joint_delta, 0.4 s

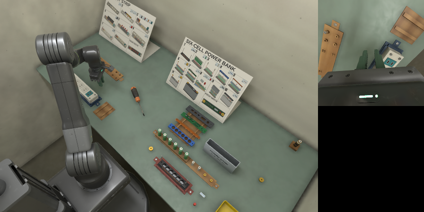R joints -55 44 86 0 50 112, 405 376 904, 0 0 -100, -84 -54 0, 18. Torso joints 471. Base. Camera 31 -435 1944, 39 38 -84, 70 -72 1

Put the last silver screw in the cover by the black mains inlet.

R542543415500539095500 B500500500
